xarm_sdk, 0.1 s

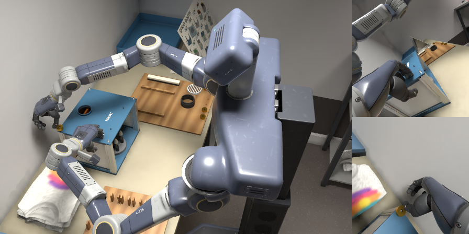R 709 -124 1015, 0 1 -100, 96 26 0, 25, tips 20 32 122, 24 71 125, 6 71 126, -10 40 66, -21 39 60. L 511 -86 1000, -5 -42 -91, 13 90 -42, 35, tips 15 -22 124, 21 -71 125, 4 -73 126, -12 -72 121, -27 -73 109. Base. Camera 66 735 2055, 12 -68 -72, -98 -18 0
right.set_servo_cartesian([708.8, -123.6, 1015.5, 179.8, -0.3, 105.3])
right.set_gripper_position(220)
right.move_thumb(19.8, 31.5, 122.4)
right.move_index(24.2, 71.3, 125.2)
right.move_middle(5.8, 71.4, 125.5)
right.move_ring(-10.0, 40.1, 66.0)
right.move_little(-21.0, 38.9, 59.6)
left.set_servo_cartesian([511.1, -85.9, 1000.3, -155.1, 0.3, 172.2])
left.set_gripper_position(308)
left.move_thumb(14.6, -22.2, 124.3)
left.move_index(21.4, -71.5, 125.3)
left.move_middle(4.3, -72.5, 125.6)
left.move_ring(-12.4, -71.7, 121.4)
left.move_little(-27.3, -73.3, 109.1)
base.move(0.0, 0.0, 0.0)

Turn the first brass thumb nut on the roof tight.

right.set_servo_cartesian([690.9, -129.4, 1012.6, 180.0, -0.3, 105.5])
right.set_gripper_position(287)
right.move_thumb(12.8, 23.5, 124.4)
right.move_index(24.2, 70.7, 125.1)
right.move_middle(5.7, 71.5, 125.5)
right.move_ring(-10.0, 40.2, 65.3)
right.move_little(-20.7, 38.8, 59.6)
left.set_servo_cartesian([511.2, -86.5, 993.9, -156.0, -0.1, 172.2])
left.set_gripper_position(296)
left.move_thumb(14.7, -22.1, 124.3)
left.move_index(21.4, -71.1, 125.2)
left.move_middle(4.0, -70.2, 126.2)
left.move_ring(-12.4, -71.8, 121.3)
left.move_little(-27.2, -73.5, 109.1)
base.move(0.1, -0.1, 0.0)
